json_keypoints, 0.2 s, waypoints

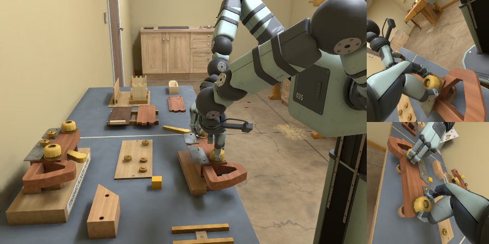R 400 -128 966, 0 0 -100, 79 61 0, 31, tips 11 17 104, 20 61 105, 5 60 104, -9 36 47. L 404 33 962, 0 0 -100, 42 91 0, 31, tips 14 -16 104, 20 -59 105, 5 -61 105, -8 -36 47. Base. Camera 675 746 1357, -22 -90 -37, -97 24 0
{"right": {"points": [399.4, -128.1, 1085.7, 379.3, -143.7, 965.7, 419.8, -112.6, 965.8], "thumb": [11.4, 16.6, 104.3], "index": [19.8, 61.1, 105.2], "middle": [5.4, 59.6, 104.3], "ring": [-8.7, 36.2, 46.9]}, "left": {"points": [404.4, 32.7, 1081.9, 415.1, 56.3, 961.9, 393.4, 9.9, 961.8], "thumb": [13.5, -16.4, 104.4], "index": [19.7, -59.4, 104.9], "middle": [5.2, -61.1, 104.7], "ring": [-8.5, -36.5, 46.5]}, "base": [0.0, 0.0, 0.000]}

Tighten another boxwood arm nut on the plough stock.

{"right": {"points": [398.9, -127.1, 1086.4, 383.8, -136.6, 966.3, 416.1, -118.3, 966.5], "thumb": [18.7, 47.7, 93.2], "index": [18.7, 46.2, 101.1], "middle": [5.0, 46.9, 99.3], "ring": [-8.7, 36.2, 46.8]}, "left": {"points": [405.3, 31.7, 1079.6, 415.2, 46.7, 959.4, 394.5, 15.5, 959.7], "thumb": [13.3, -48.9, 92.5], "index": [17.9, -44.8, 101.0], "middle": [4.8, -46.1, 99.1], "ring": [-8.4, -36.5, 46.5]}, "base": [0.0, -0.1, 0.000]}
